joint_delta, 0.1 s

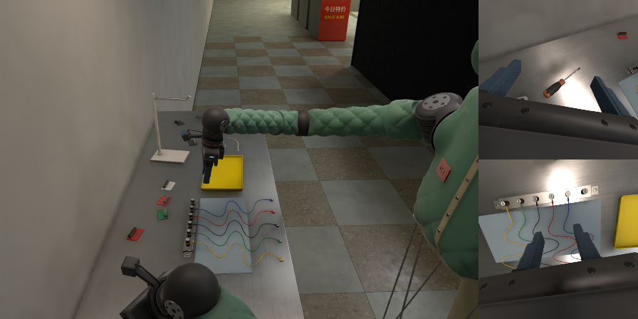R joints 60 47 -51 105 -115 103 39, 813 -295 1040, 19 -1 -98, 10 -99 3, 47. L joints 49 44 -29 100 -117 71 0, 921 305 1117, 63 -42 -66, -55 -83 0, 110. Torso joints 715. Base. Camera 725 803 1721, -2 -87 -49, -100 2 0

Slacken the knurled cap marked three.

R501460473440498496510492 L499500500500500499500500 T501 B500500500
